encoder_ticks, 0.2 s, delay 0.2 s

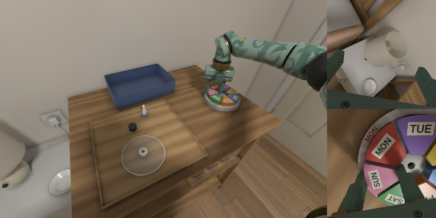R joints 112 58 -102 70 -116 102 17, 593 -464 841, -1 0 -100, -60 -80 0, 45. L joints 65 127 -10 127 -103 85 57, 399 459 1166, 70 29 -66, 65 -63 42, 110. Torso joints 185. Base. Head -25 43. Camera 213 -35 1222, 66 -31 -68, -42 -91 0
3320,2711,888,2847,723,3211,2236,45,2788,3491,1929,3497,878,3017,2693,110,185,0,0,2048,1763,2536

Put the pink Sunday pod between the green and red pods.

3321,2711,887,2846,723,3212,2233,55,2788,3491,1930,3497,878,3017,2693,110,185,0,0,2048,1764,2536
